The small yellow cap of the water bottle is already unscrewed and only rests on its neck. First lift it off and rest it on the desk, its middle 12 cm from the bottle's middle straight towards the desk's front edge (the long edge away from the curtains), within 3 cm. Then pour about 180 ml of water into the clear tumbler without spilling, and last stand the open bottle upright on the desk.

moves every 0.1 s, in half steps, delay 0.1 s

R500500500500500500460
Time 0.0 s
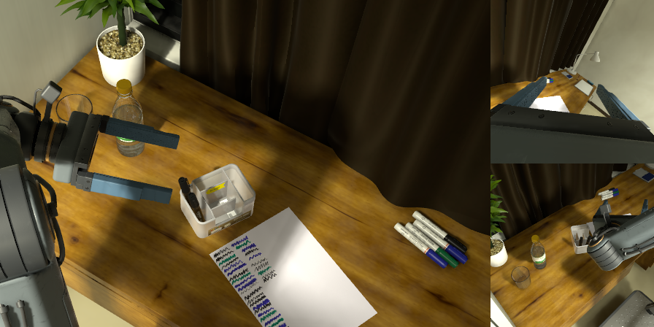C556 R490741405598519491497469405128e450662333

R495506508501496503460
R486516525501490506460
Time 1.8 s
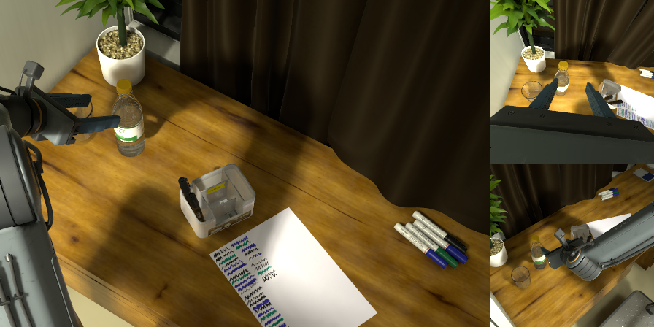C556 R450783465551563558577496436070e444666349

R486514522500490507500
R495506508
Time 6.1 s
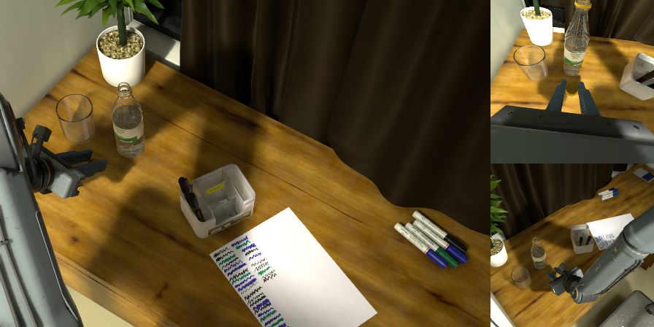C556 R445826462545565561581500441031e431683377

R498548499
R500532500
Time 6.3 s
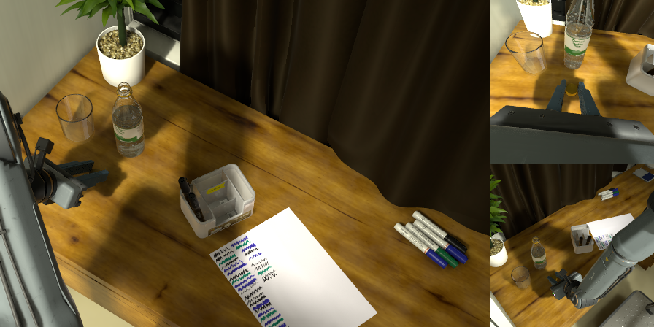C556 R445834462545565561581500441031e428689382

R500518500
hold
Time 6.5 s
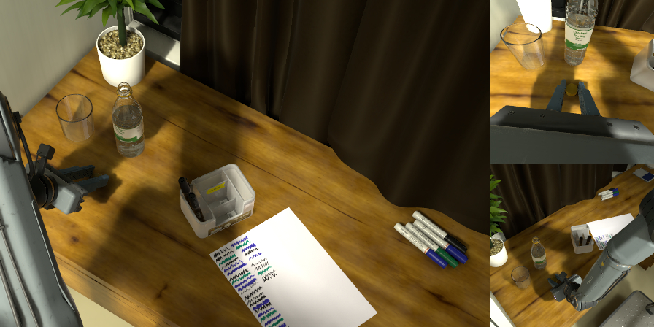C556 R444838462545565561581500441031e427691385

hold
R500506500499500502540
R500506500499500502540
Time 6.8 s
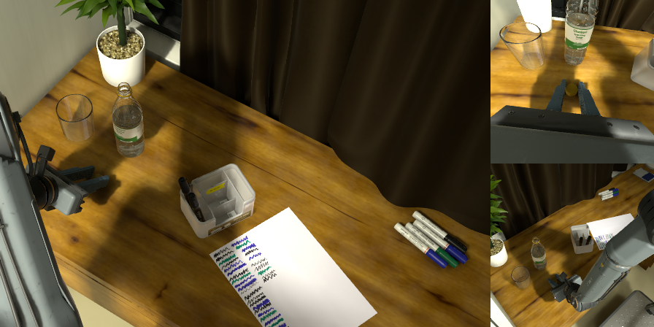C556 R444838462545565562581500441031e427692385

R500506500499500502540
R500502500499500502540
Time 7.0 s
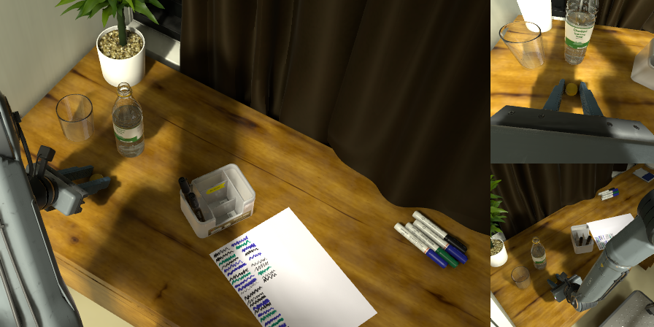C556 R444839462545565561581500441049e427692385

R500498500500500500540
R500498500500500500534
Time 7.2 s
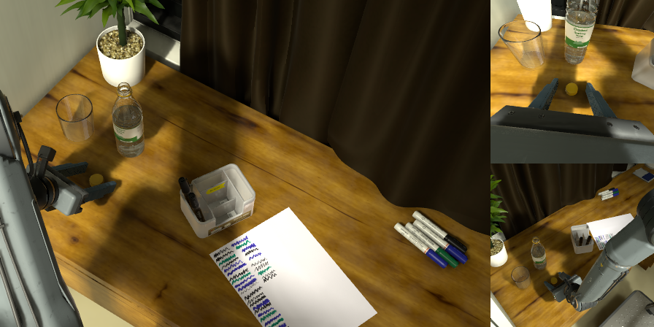C556 R444839462545565561581500441071e427692385

R500500500
hold
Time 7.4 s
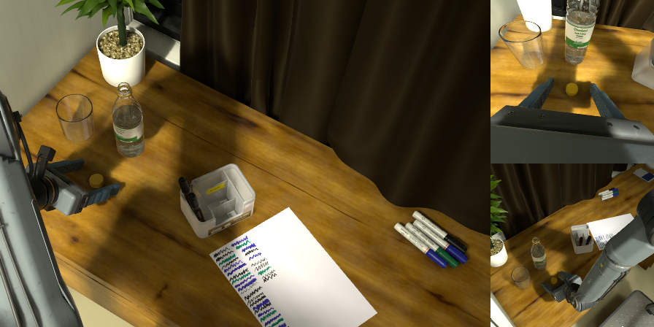C556 R444839462545565561581500441103e427692385

hold
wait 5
R500490500
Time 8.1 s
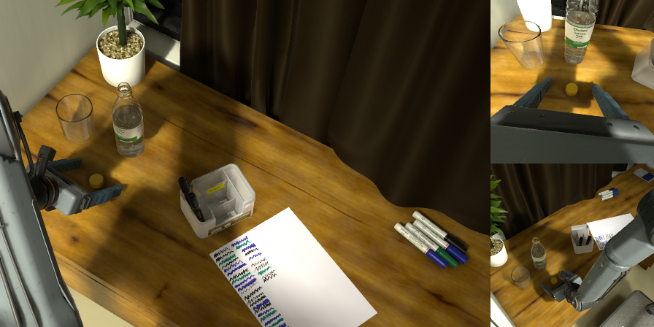C556 R444839462545565561581500441105e427692385

R502474501500498500500
R510458511501494498500
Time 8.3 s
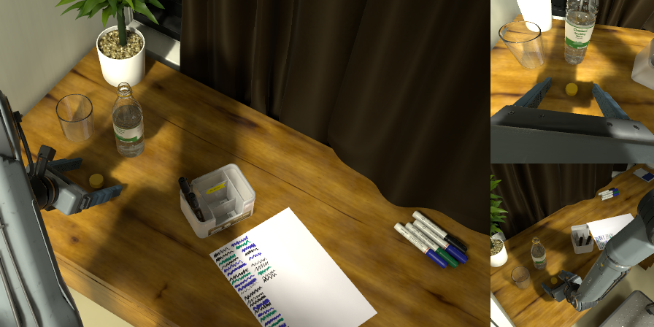C556 R444838462545565561581500441105e427691384

R523446527504488498500
R532444542504484498500
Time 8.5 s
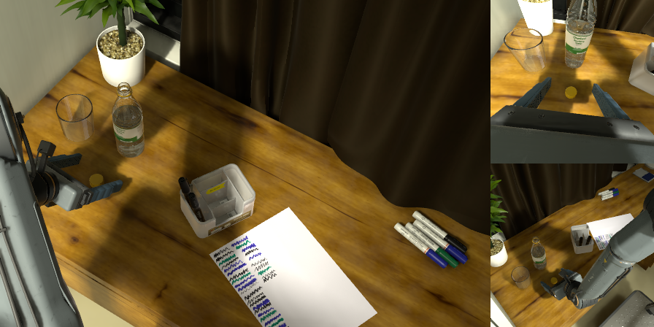C556 R445834463543565562582500443105e429688382

R540448555504482498500
R542460563505484496500
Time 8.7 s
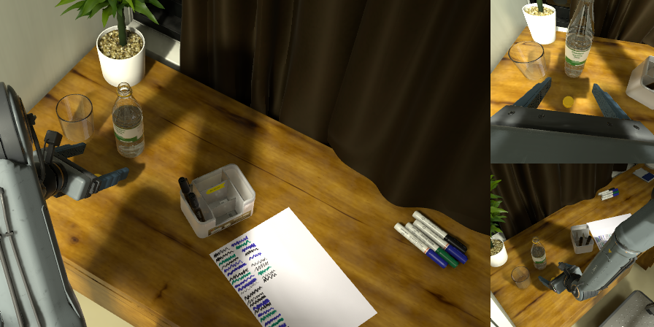C556 R449827467540564566585500448105e434685380

R541474565504488498500
R535488564
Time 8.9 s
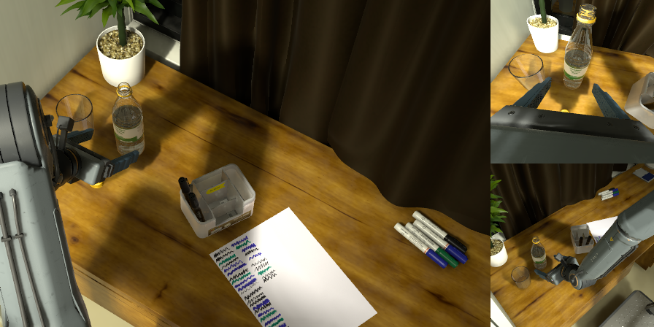C556 R453823474536562569589500454105e440683379

R531496559501498498500
R524500551
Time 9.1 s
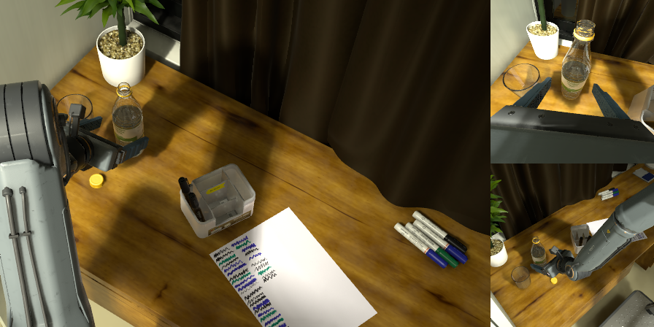C556 R458821483535562571590500456105e444685383

R520502539
R511502524
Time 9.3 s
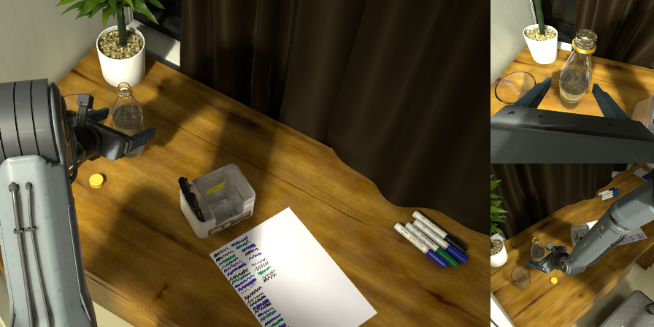C556 R460822488535562571590499456105e445686384

R505498511502500501500
hold
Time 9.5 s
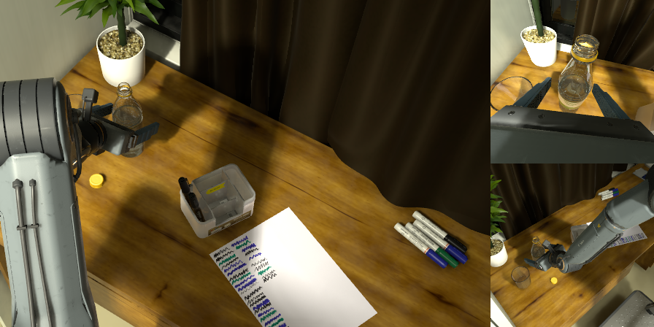C556 R462822491535562571590499456105e445687385

hold
hold
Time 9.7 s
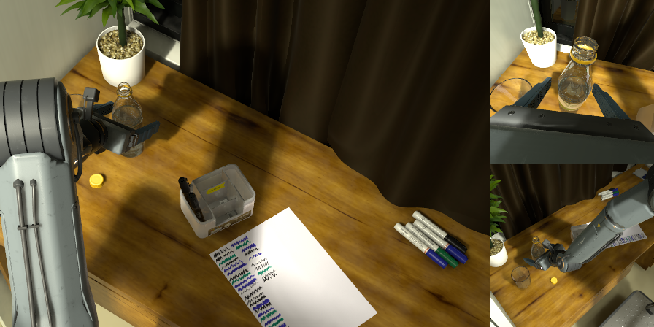C556 R462822491534561571590500456105e446687385

R501500498500500500460
R503500499500500500460
R503500499500500500460
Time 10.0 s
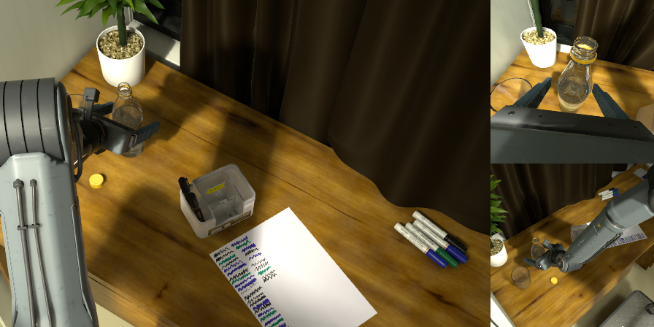C556 R462822491534561571590500456105e446687385

hold
R500500500500500500460
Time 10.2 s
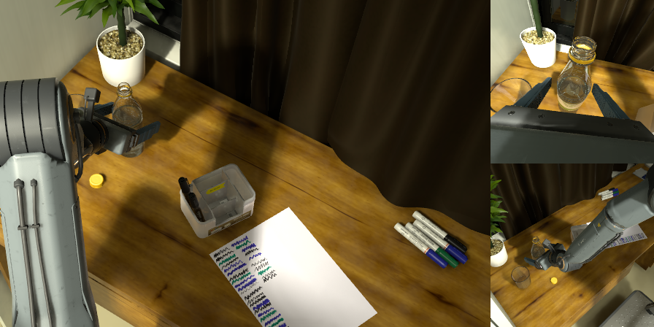C556 R462822491534561571590500456093e446687385

R500500500500500500474
hold
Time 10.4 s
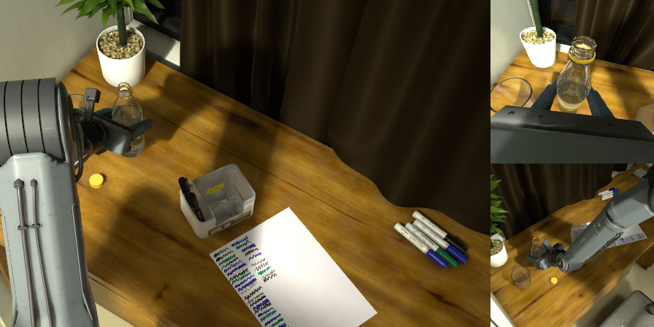C556 R462822491534561571590500456065e446687385

R500496500
R500482500
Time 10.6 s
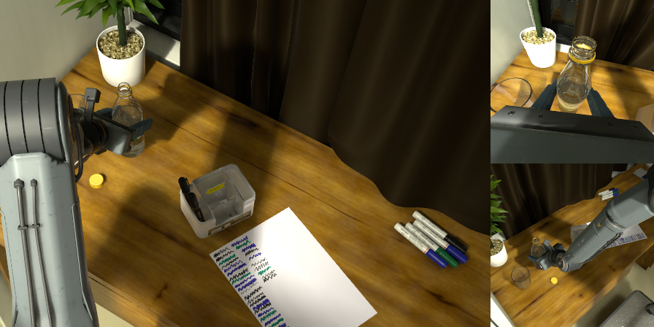C556 R462822491534561571590500456065e446687385

R501464498499500497500
R502462497496500488500
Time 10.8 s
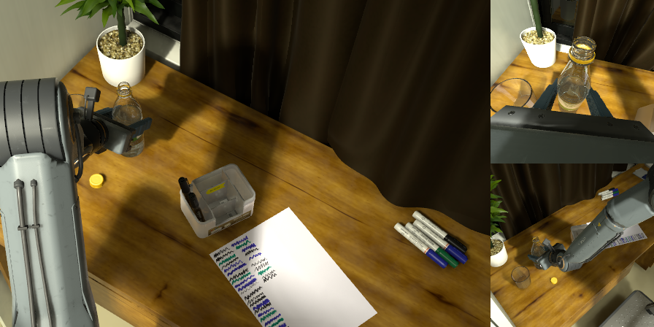C556 R462821491534562571590500456061e446686384

R501470496490500479500
R502478494485500471500
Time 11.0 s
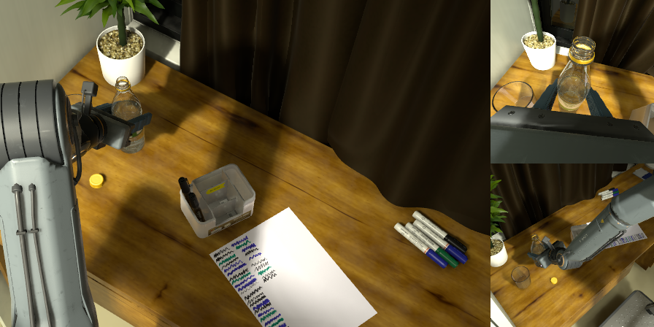C556 R462816490537561570590496456061e446684382

R503486492485502468500
R503494492485502468500
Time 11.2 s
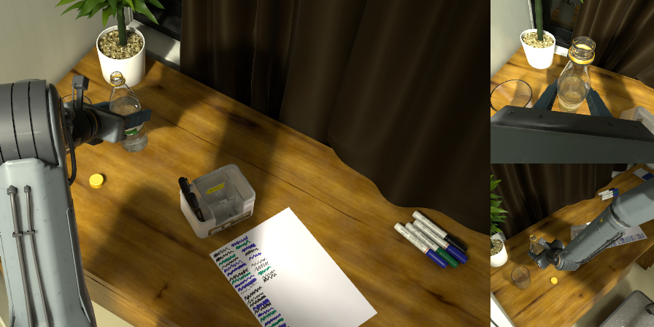C556 R463814490543561567589484457061e444684381

R501496491485500468500
R501498491485500468500
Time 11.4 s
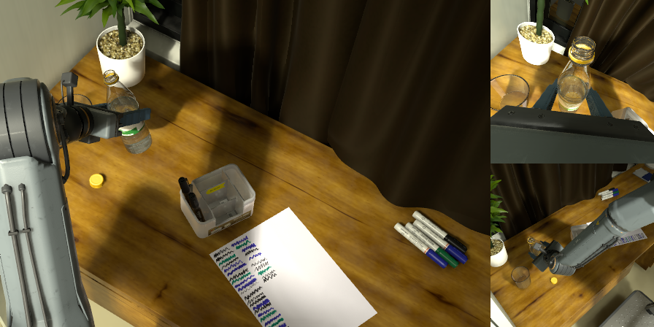C556 R463813489551559563586470458061e441685383

R501496491486500467500
R501496491486500467500
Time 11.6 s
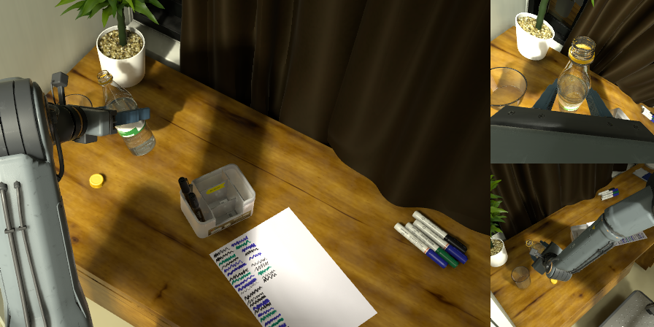C556 R463813488558556559581457461061e438687384

R501496491485500468500
R501500491483502467500
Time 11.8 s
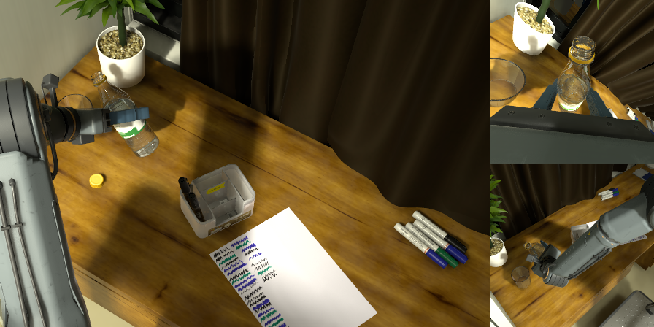C556 R463813487565551557575445464061e435690386

R500502493486502467500
R500508493486500467500
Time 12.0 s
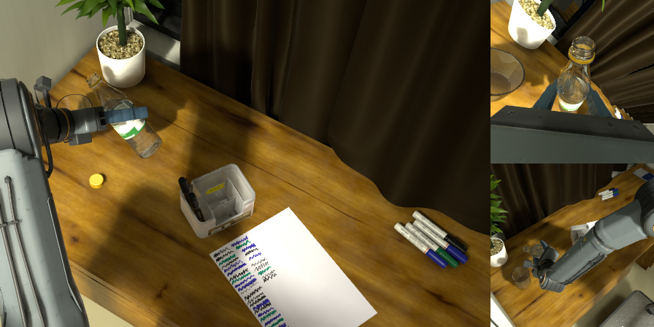C556 R464813486571546553568434467061e433693389

R502508494485500468500
R501510496485500468500
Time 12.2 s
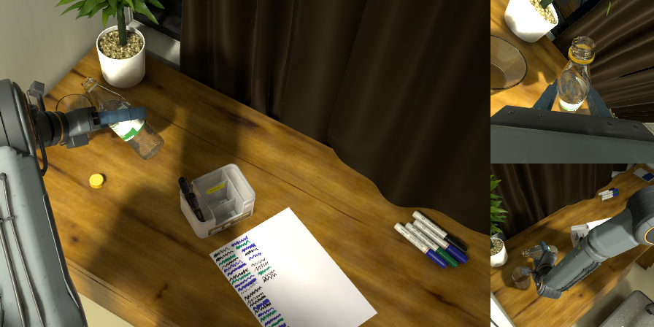C556 R464814485576540551558424471061e429697392

R502512497485500468500
R501508498486500470500
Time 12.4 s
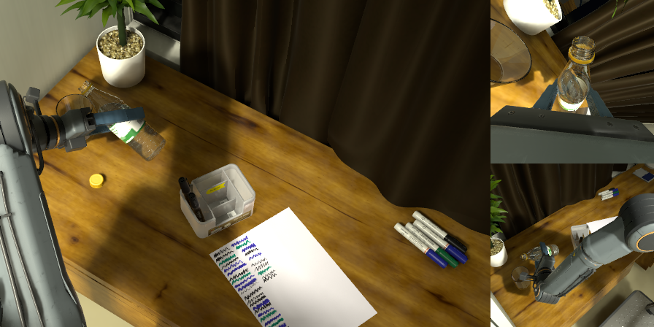C556 R464815485581534548549416476061e427702395

R501504498488500475500
R500502500492500483500
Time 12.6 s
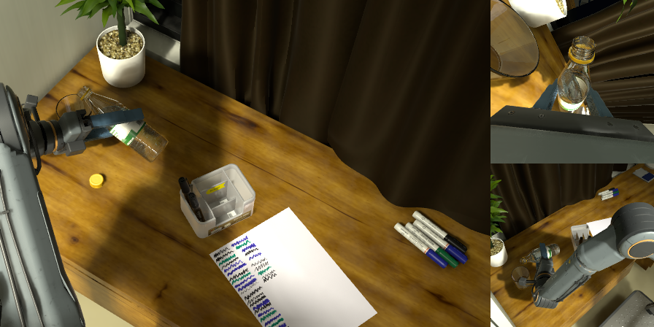C556 R464816484584526547539410481061e425707397

R501500498496500488500
R500498500497500493500
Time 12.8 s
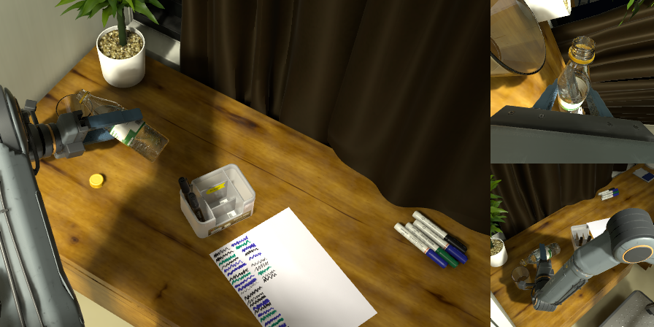C556 R464816484586522546532407485061e423710399

hold
hold
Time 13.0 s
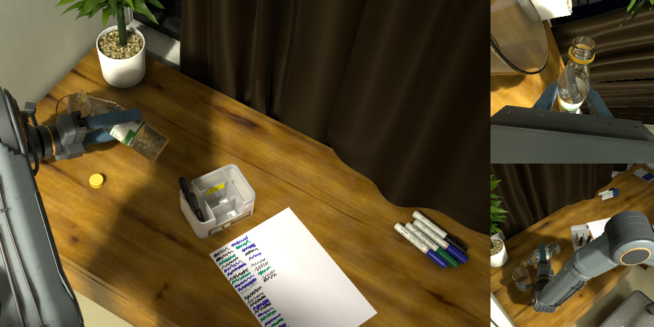C556 R464816484587520546530406486061e423711400

hold
R501498498497500493500
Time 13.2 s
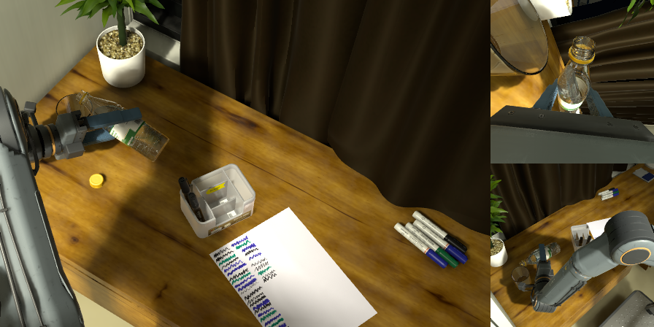C556 R464816484587520546530406486061e423711399

R504498498495500489500
R504498498494500487500
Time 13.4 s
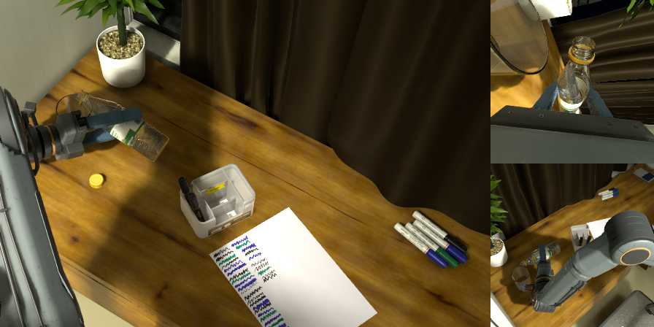C556 R464816484587519545528405486061e423712400

R504496498493500486500
R501494498493500486500
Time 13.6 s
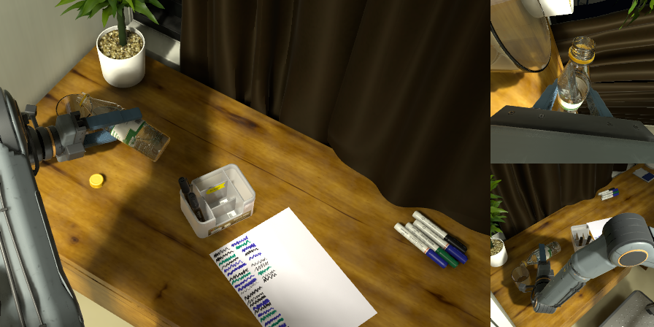C556 R465816484588516545524404488061e422713401

R501492498493500486500
R503492499494500487500
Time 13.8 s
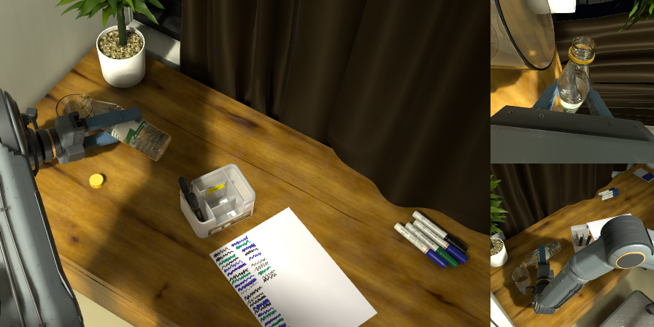C556 R465816484589512545517402492061e422716402

R503492499496500488500
R500492500497500491500
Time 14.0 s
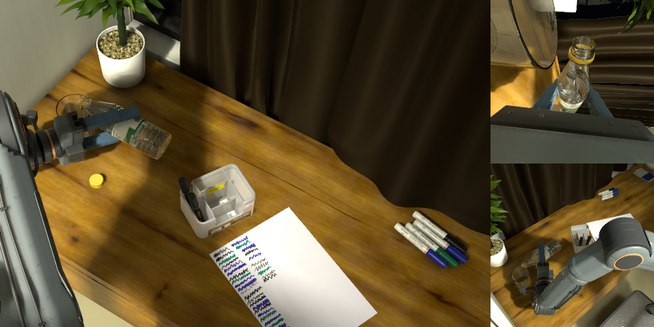C556 R465815484589509544513401494061e422716402

R500490500496500492500
R500490500496500492500
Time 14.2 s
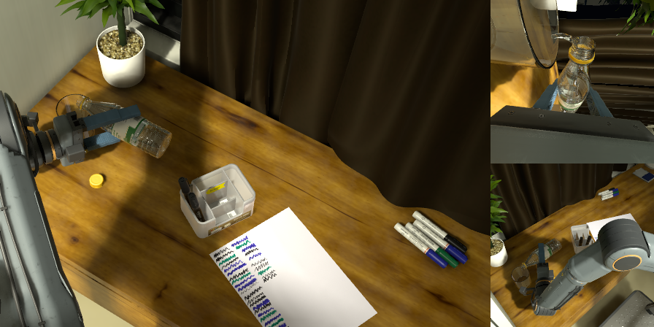C556 R465814484589506544510401495061e421717403

R500492500497500493500
hold
